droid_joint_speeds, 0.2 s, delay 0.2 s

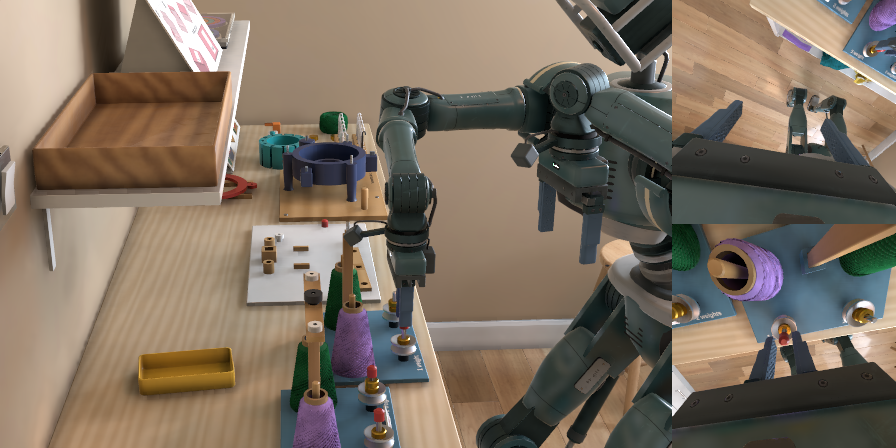R joints 93 4 -100 81 -86 81 -93, 454 50 92, 1 0 -100, -20 -98 0, 23. L joints 127 71 -92 125 -61 109 -122, 307 286 301, 0 0 -100, 0 -100 0, 110. Torso joints 338. Base. Camera 964 1445 830, -25 -90 -36, -96 27 0

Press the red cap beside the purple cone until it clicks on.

[0.01, 0.00, 0.00, 0.00, 0.00, 0.01, 0.00, 0.79, 0.00, 0.00, 0.00, 0.00, 0.00, 0.00, 0.00, 0.00, 0.000, 0.000, 0.000, 0.00]
